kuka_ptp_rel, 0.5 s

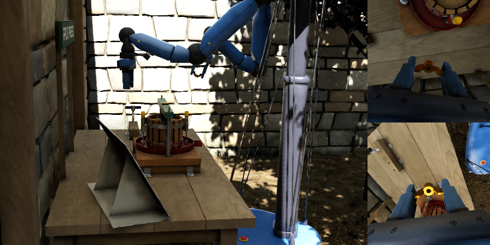R joints -20 -7 138 0 -114 -73, 384 -106 353, 28 10 -96, -96 -4 -28, 49. L joints 9 38 72 0 -111 -9, 631 303 337, -2 0 -100, 0 100 0, 49. Torso joints 787. Base. Camera -31 2357 642, 19 -96 -21, -98 -20 2

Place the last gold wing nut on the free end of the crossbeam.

R: PTP_REL {A1 -0.33, A2 0.03, A3 0.04, A4 -0.18, A5 -0.07, A6 0.22}
R: GRIP(39.0)
L: PTP_REL {A1 0.15, A2 -0.06, A3 0.09, A4 0.08, A5 -0.01, A6 -0.12}
L: GRIP(38.6)
SET_base({forward -6.5, left -54.1, turn_left 16.60})
